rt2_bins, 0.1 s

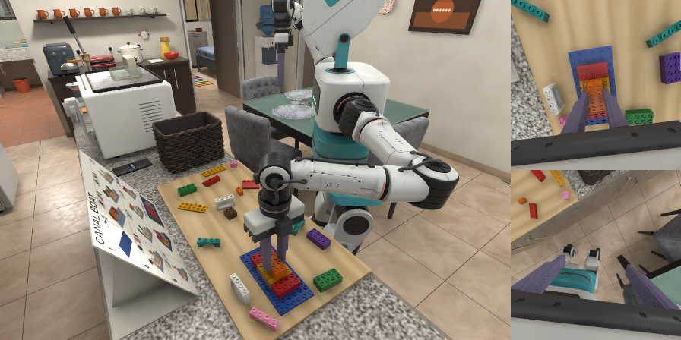R 275 -131 333, 0 0 -100, 0 -100 0, 128. L 283 564 61, 0 0 -100, -81 -58 0, 30. Base. Camera 275 1017 601, 9 -85 -52, -100 -8 -3

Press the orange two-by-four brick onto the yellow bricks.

0 128 128 128 128 128 128 0 128 128 128 128 128 128 254 128 128 128
